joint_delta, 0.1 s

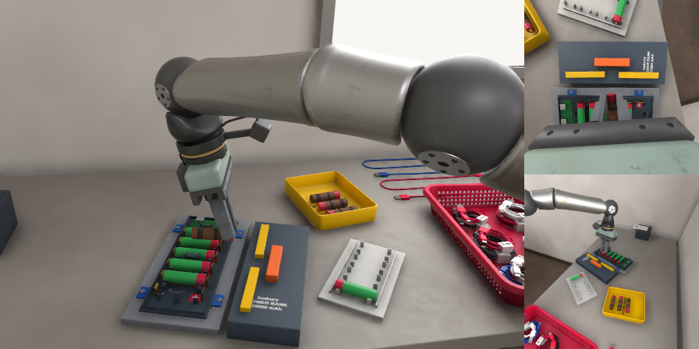R joints 16 65 -51 54 36 89 137, 541 -392 917, -25 6 -97, 21 98 1, 16. Torso joints 488. Camera 604 216 1301, -17 -89 -43, -98 17 3

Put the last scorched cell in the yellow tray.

R532490501524482475421484
